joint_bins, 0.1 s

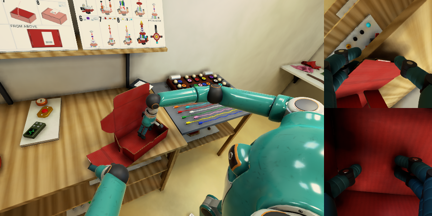R joints 88 23 -69 61 72 -81 -40, 571 -9 20, 6 2 -100, -11 99 1, 50, tips 0 -34 145, 12 33 146, -12 33 147. L joints 70 77 -76 112 43 -47 -84, 543 293 33, 55 -6 -83, 78 40 48, 51, tips 0 34 146, 12 -33 147, -12 -36 147. Torso joints 445. Base. Camera 237 421 701, 39 -64 -66, -76 -63 15

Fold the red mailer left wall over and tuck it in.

128 128 128 128 128 128 128 118 128 128 128 128 129 128 128 128 128 135 128 133 128 148 117 136 101 128 128 128 128 128 128 128 128 128 128 128 128 128
